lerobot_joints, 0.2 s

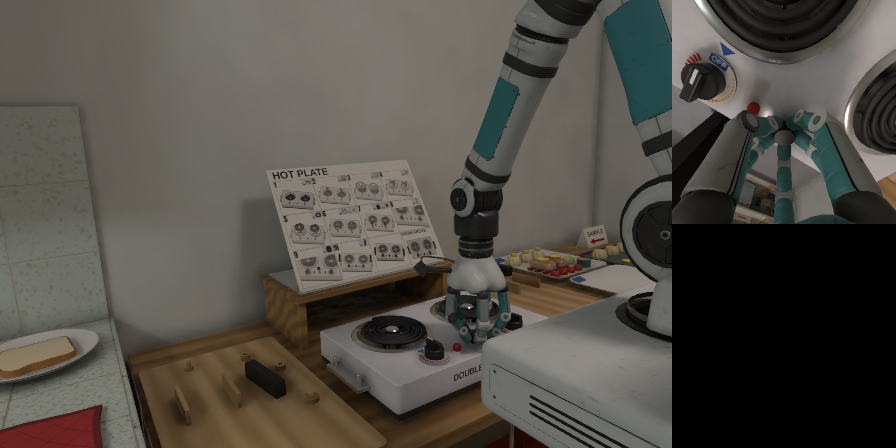R joints 5 13 138 0 29 99, 406 -31 90, 0 0 -100, -23 -97 0, 22, tips 0 -17 147, 17 -6 146, 12 16 146, -12 16 147, -18 -5 147. Torso joints 694. Base. Camera -159 554 446, 87 -47 -18, -48 -87 -5
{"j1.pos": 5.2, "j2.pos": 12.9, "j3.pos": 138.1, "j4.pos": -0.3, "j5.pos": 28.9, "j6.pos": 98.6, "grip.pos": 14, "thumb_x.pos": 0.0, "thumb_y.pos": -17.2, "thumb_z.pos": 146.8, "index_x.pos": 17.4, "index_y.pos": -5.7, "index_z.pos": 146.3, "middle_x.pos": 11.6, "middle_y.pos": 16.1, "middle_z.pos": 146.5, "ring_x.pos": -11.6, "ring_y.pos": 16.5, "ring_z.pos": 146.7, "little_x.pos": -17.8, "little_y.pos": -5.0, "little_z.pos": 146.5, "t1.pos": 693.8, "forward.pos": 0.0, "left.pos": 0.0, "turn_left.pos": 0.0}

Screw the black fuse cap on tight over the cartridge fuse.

{"j1.pos": 5.4, "j2.pos": 13.1, "j3.pos": 137.9, "j4.pos": -0.4, "j5.pos": 29.0, "j6.pos": 124.0, "grip.pos": 5, "thumb_x.pos": 0.0, "thumb_y.pos": -8.1, "thumb_z.pos": 142.0, "index_x.pos": 6.3, "index_y.pos": -2.1, "index_z.pos": 139.9, "middle_x.pos": 2.9, "middle_y.pos": 6.7, "middle_z.pos": 140.3, "ring_x.pos": -3.7, "ring_y.pos": 5.2, "ring_z.pos": 139.9, "little_x.pos": -5.7, "little_y.pos": -0.6, "little_z.pos": 140.5, "t1.pos": 693.7, "forward.pos": 0.1, "left.pos": 0.1, "turn_left.pos": 0.0}
